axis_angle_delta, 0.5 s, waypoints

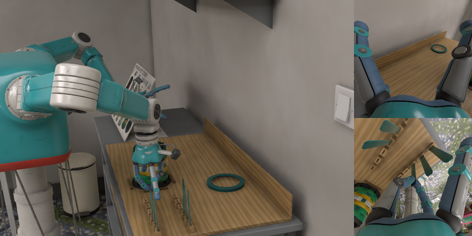R 304 -394 947, 1 0 -100, -100 9 -1, 0, tips 0 -4 123, 95 0 109, 0 7 123, -95 0 110. L 511 141 1012, 70 -70 -14, -43 -57 70, 126, tips 0 94 109, 92 0 111, 0 -94 110, -95 0 109. Base. Camera -1 -1533 1492, 31 91 -29, 94 -34 -4

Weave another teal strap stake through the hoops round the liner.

right position: 0.2 3.0 5.7; rotation: 0.01 -0.01 -1.00 4.2; thumb: 0.0 0.8 -0.3; index: -0.9 0.0 0.7; middle: 0.0 -1.0 -0.5; ring: 1.0 0.0 0.8
left position: 0.0 0.0 0.0; thumb: 0.0 -0.1 0.0; index: 0.2 0.0 -0.1; middle: 0.0 0.0 0.0; ring: 0.1 0.0 0.0
base: 0.0 0.0 0.0
